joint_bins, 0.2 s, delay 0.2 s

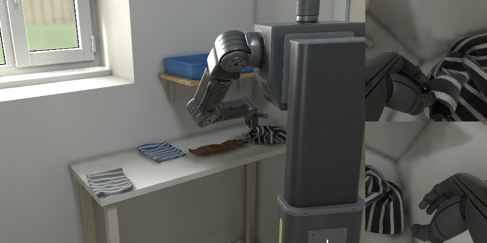R joints 10 25 -30 118 -11 -72 47, 514 -164 952, 31 -4 -95, 94 -14 31, 24, tips 13 21 105, 18 58 106, 3 58 105, -11 58 102, -23 60 92. L joints 39 16 -64 77 3 -37 47, 599 -18 875, 31 -14 -94, -85 40 -34, 0, tips 13 -37 102, 17 -49 105, 3 -48 105, -11 -43 102, -23 -44 92. Torso joints 825. Base. Camera -1059 481 1420, 95 -10 -29, -11 -99 -3

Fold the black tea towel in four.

128 128 128 128 128 128 128 76 128 128 128 128 128 128 128 128 128 128 128 128 128 128 128 118 132 133 145 115 124 134 1 128 128 128 128 128 128 128 128 128 128 128 128 128 128 128 128 128 128 128
